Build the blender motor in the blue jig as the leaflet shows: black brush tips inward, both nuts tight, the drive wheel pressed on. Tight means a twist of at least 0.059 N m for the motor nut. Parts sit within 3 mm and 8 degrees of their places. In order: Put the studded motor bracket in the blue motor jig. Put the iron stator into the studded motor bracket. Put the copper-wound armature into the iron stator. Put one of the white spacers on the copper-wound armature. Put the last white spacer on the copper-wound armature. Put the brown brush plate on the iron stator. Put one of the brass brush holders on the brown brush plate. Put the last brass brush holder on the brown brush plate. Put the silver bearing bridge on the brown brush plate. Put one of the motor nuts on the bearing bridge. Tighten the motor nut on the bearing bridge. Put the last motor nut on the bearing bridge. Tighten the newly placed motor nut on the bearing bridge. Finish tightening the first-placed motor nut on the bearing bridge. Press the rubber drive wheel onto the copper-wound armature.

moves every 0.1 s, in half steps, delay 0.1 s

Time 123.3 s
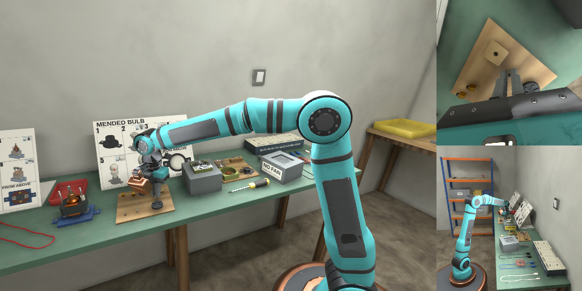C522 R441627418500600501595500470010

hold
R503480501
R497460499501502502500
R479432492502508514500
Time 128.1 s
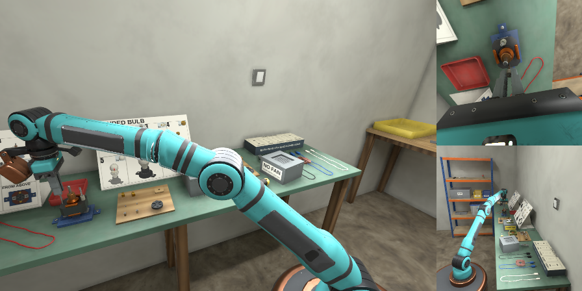C522 R372605389502600501540500408010

R503548499
R504530500
hold
hold
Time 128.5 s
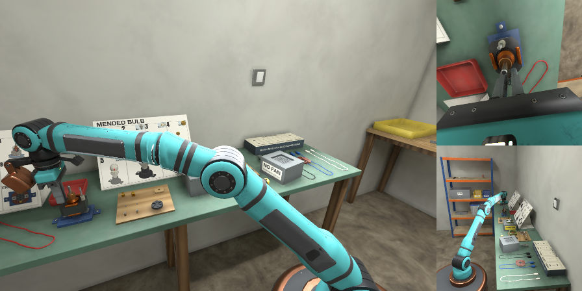C522 R372612389502600501540500408010

hold
hold
R503496499
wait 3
R502496501500500500514
R502498501500500500508
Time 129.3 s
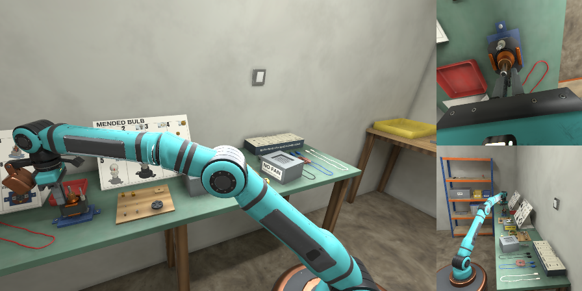C522 R372612388502600501540500408010

hold
hold
hold
hold
R504478500
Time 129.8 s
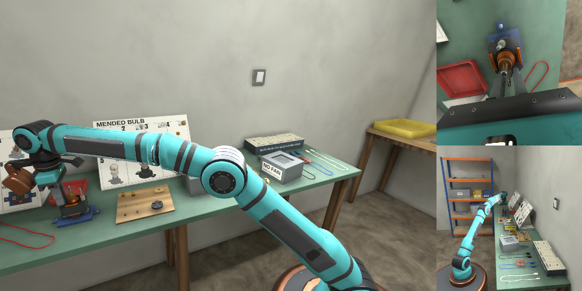C522 R372613389502600501540500408018

R504458500
R504430500
R504410500501500503500
R515402506502502512500
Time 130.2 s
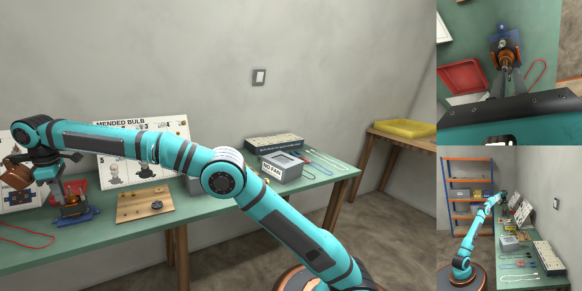C522 R372605389502600501540500408018

R527404514504504521500
R541422522505504533500
R552442526507506540500
R557464530507506546500
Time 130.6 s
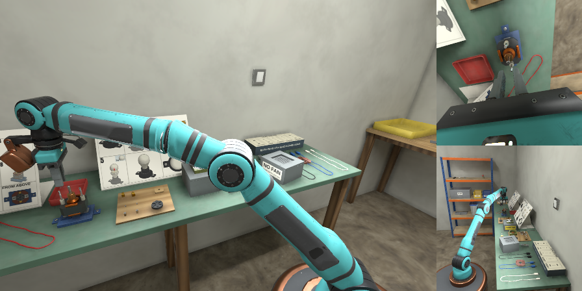C522 R376594391492600503538505408018

R569476537506508548540
R588478545506512550540
R608480553505516549540
R635482564504520537540
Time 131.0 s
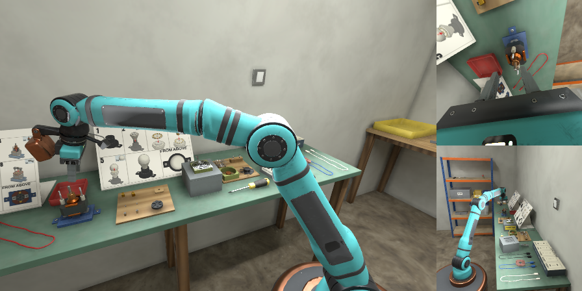C522 R385590396469595507531517406057

R654488569501524523530
R670494576497528510500
R677498579496530501500
R678498580495532497500
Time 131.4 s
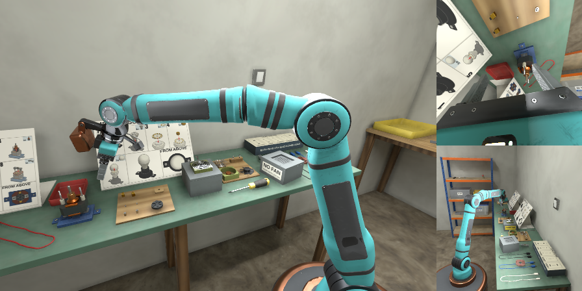C522 R407589406458590512517520404094

R680498579495532495500
R680498579495534493500
R681498580494534494500
R681496580494534494500
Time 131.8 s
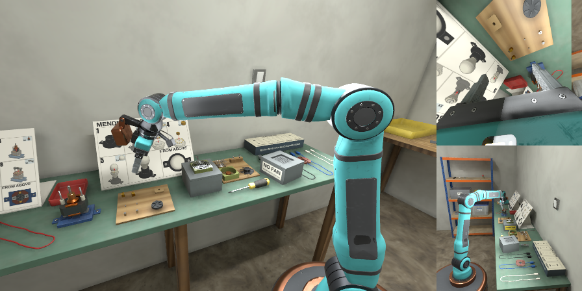C522 R436589420462591516499517401094

R681496580496532494500
R680496579496532494500
R680498580497532494500
R680498580497534494500
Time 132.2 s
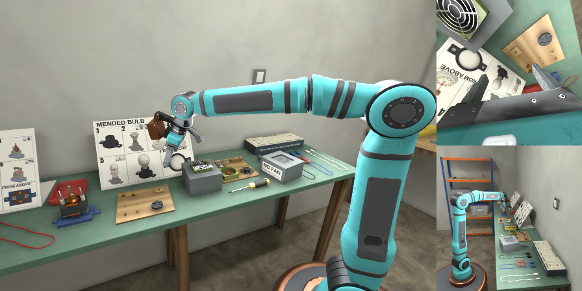C522 R459589430467592519485514402094

R680498581497534496500
R681498580497534497500
R680498580499534496500
R679498579499534496500
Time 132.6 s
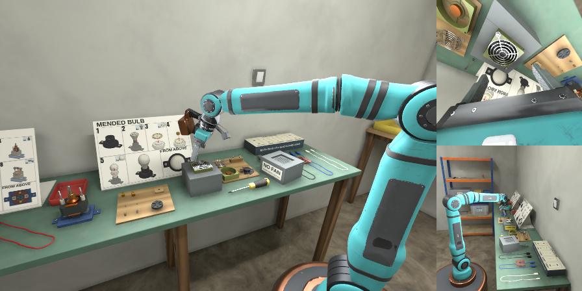C522 R485589442471593522469513406094

R680496579501534496500
R681496581501534497500
R681496581501534497500
R679496580501534497500
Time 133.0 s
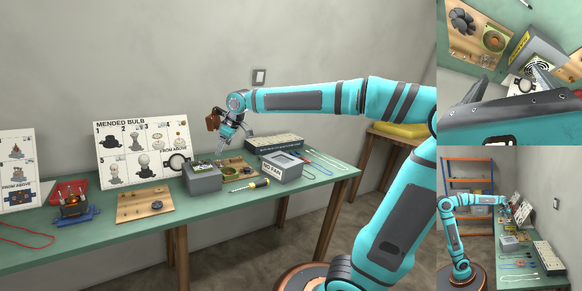C522 R511589454476594526454513412094

R677496580501534497500
R678496581501534497500
R679498580502534499500
R681496580502534499500
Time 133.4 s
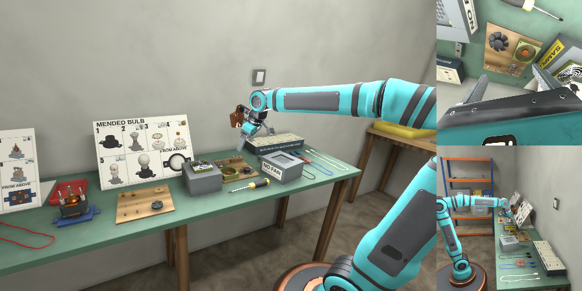C522 R537589466481594529439512421094

R679498579503534500500
R679496580504534499500
R679496580504534499500
R680496581504534498500
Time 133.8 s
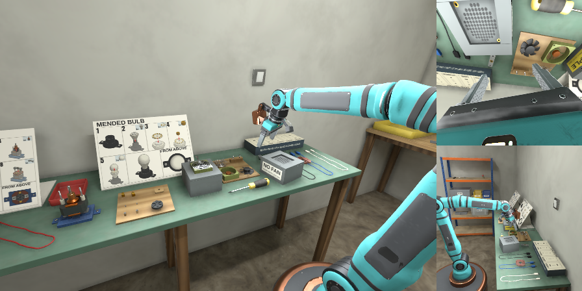C522 R563589477485593533427512433094

R679496581504534498500
R679504580504534501500
R678514579505532504500
R671540576506532506500
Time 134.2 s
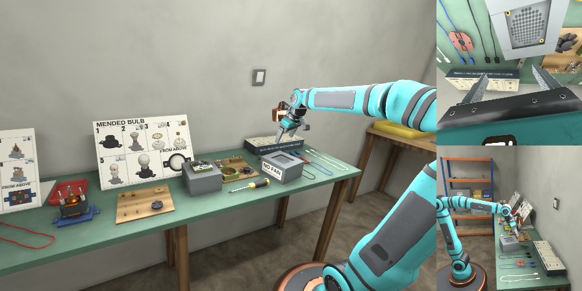C522 R592590490491593537415512448094

R660566572505530508500
R642598566503526511500
R624622556503522515500
R605634549501520516500
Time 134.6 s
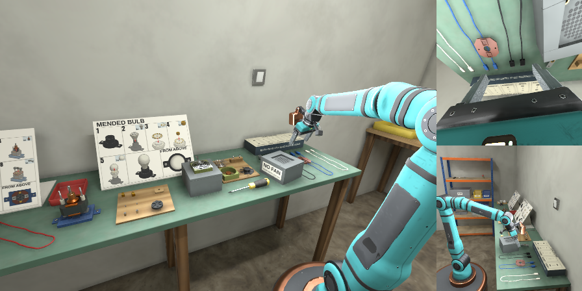C522 R611599500491592539409509459094

R587632540502516516500
R569612532501514513500
R552586522
R531552513502506505500
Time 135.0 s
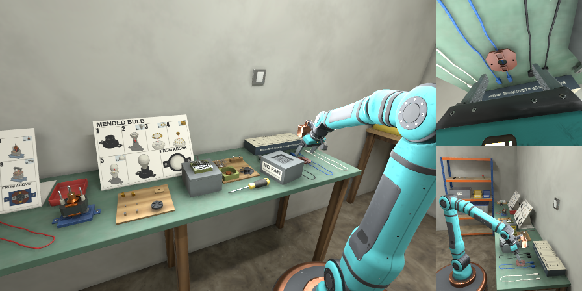C522 R625620506486590541405500468094

R518528504
hold
R503502499
hold
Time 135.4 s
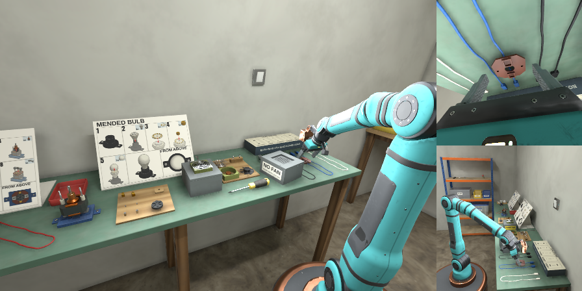C522 R627623507486590541405500469094

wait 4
R497498497
hold
hold
hold
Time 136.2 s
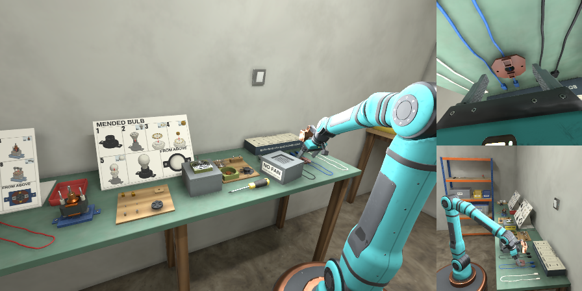C522 R627624507486590542405500469094

hold
R497504503
R492514510
R491522514498500499500
R491528514
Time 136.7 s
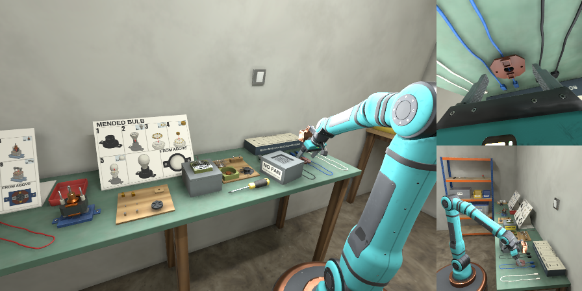C522 R626625508486590542405500469094

R494522511
hold
hold
R501498498502500501460
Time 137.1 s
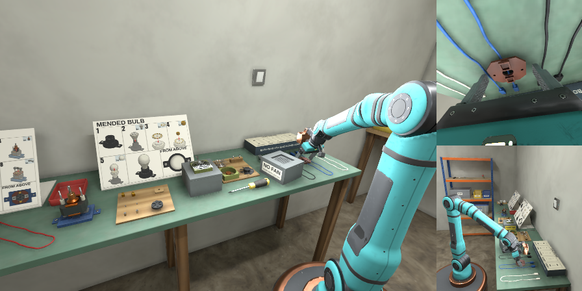C522 R625628510486590541405500469094

R501496498502500501460
R501496498500500500460
R501496498500500500490
R501498498500500500490
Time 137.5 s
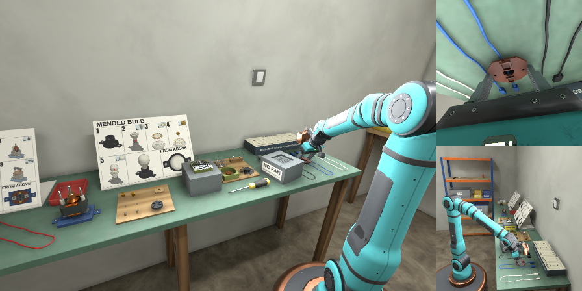C522 R626628510486590541405500469073

R501498498500500500490
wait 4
R499480496
R496460494
R481430487500504500500
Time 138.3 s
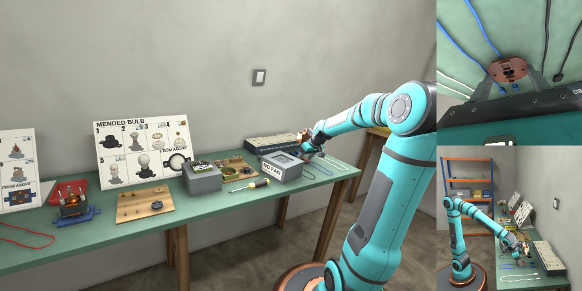C522 R626627510486590541405500469073

R461406479498508499500
R435382466497514497500
R412370454497518497500
R392372443497518497500
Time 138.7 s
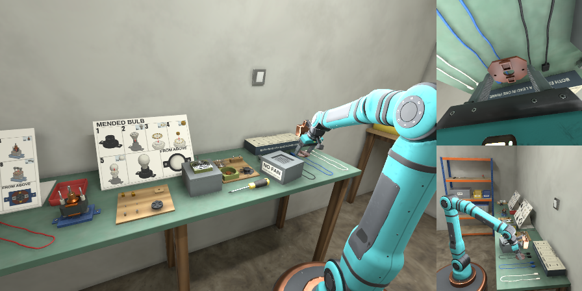C522 R618612506490591540403500474073

R375384435496516499500
R359410427496510501500
R345434421495504503500
R335458418495496505500
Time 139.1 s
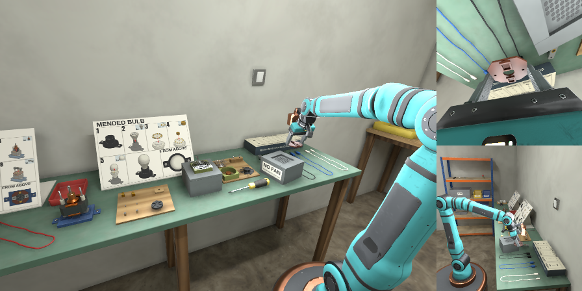C522 R602598498493592539402501481073

R329472416495492507500
R327482415495490507500
R326486413494490507500
R326488415494490509500
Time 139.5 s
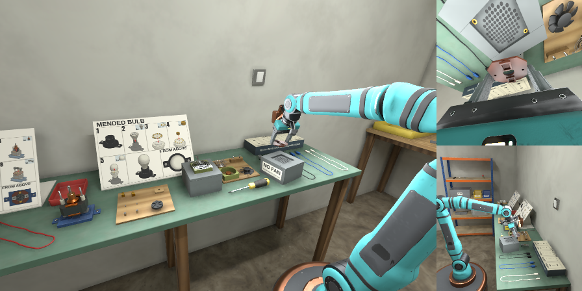C522 R577594486490592537402499478073

R325488415494488509500
R325488415494488509500
R324488414494488509500
R325490413494488509500
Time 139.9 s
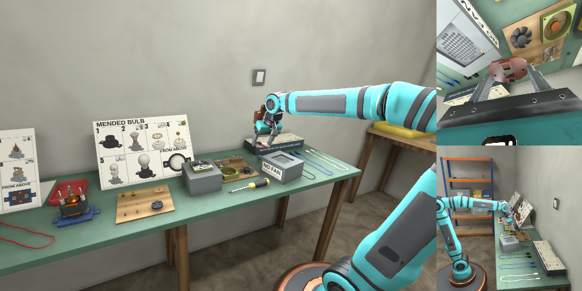C522 R551592474486593534404495473073

R325490413493488509500
R326490413493488508500
R326488414493490508500
R324490413495490509500
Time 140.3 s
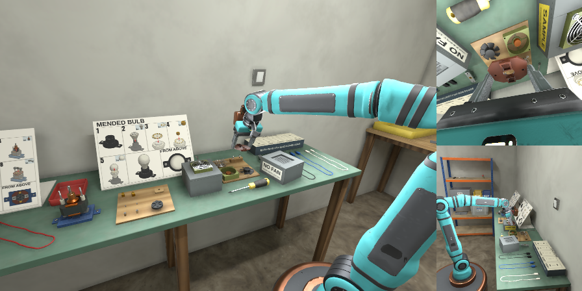C522 R523590460480593531406491468073

R324488415495490509500
R325490413495488509500
R325488413495488509500
R325490415495488509500
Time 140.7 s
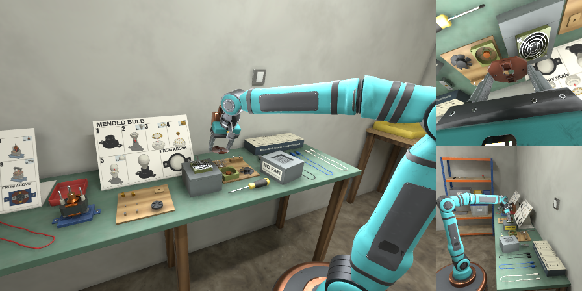C522 R500589449476593528407487464073

R325488414494488509500
R323488415496488509500
R324488414496488509500
R323490415496490509500
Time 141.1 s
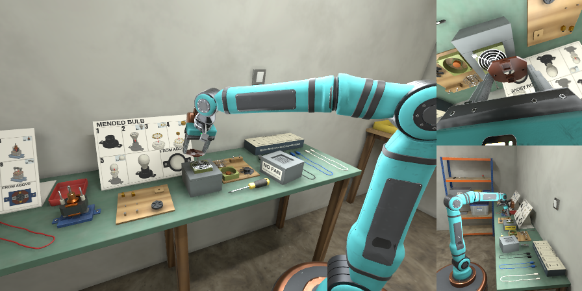C522 R475587437472593525410484460073

R325490415496490509500
R326490415496490509500
R325488415496488509500
R326488415496488509500
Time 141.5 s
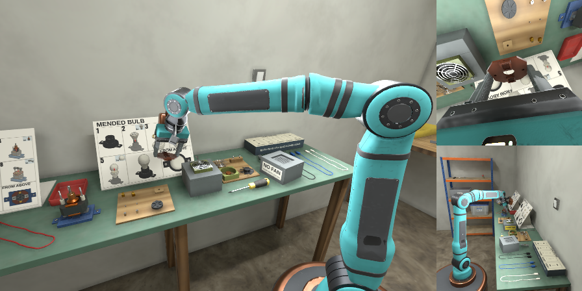C522 R449585425467592523413480456073

R325488416495488509500
R325490415495490509500
R325490415497490510500
R326490417499492506500
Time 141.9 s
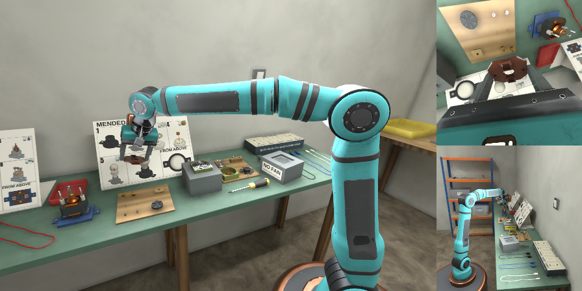C522 R420583411462591519416475451073

R330492419502494504500
R335500425510504492500
R345508428519512481500
R363522437526522473500
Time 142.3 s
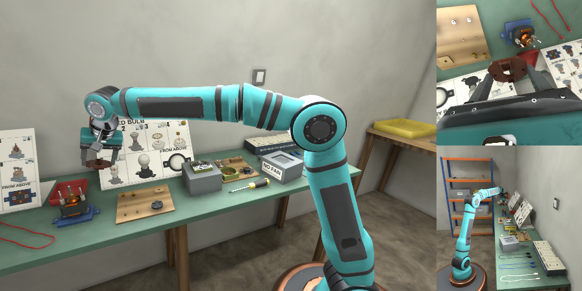C522 R398583401463591520417477450073

R383534447532526470500
R413552463528522474500
R445568476521516481500
R472574489
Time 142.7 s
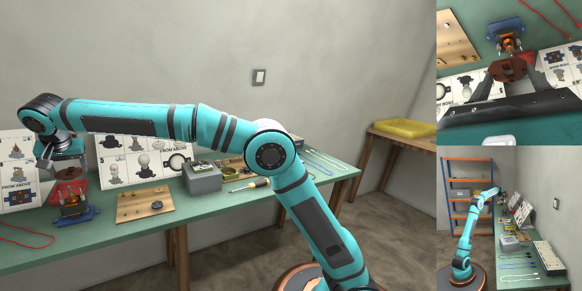C522 R381588393479591536409496458073

R491570496
R498550499
hold
hold
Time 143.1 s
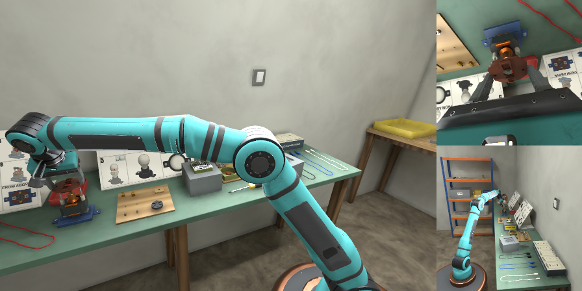C522 R378599392483590540408500460073

hold
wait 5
R506496502
hold
hold
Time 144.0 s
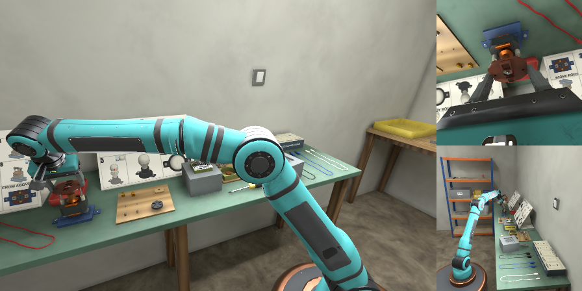C522 R378599392483590540408500460073

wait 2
R504496500
R506496501500502500500
R506498501
R506500502
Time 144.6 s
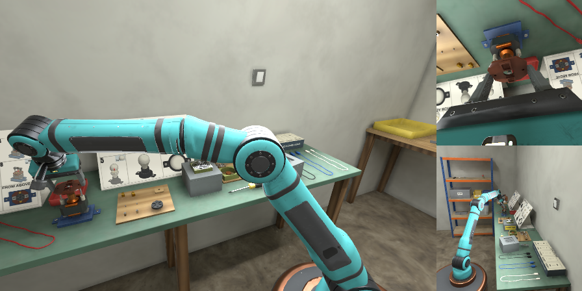C522 R379599392483590540408500460073

R504502502
R504504502
R504504500
R504504500
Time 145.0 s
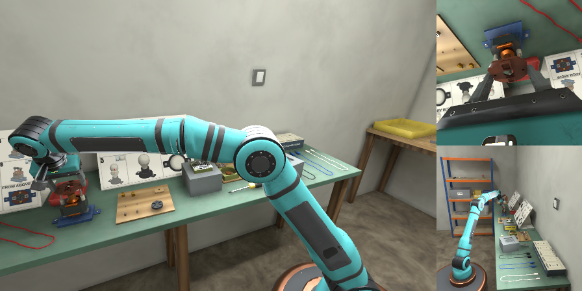C522 R379600393483590540408500461073

R504504500
R502508501
R502508501
R502508501
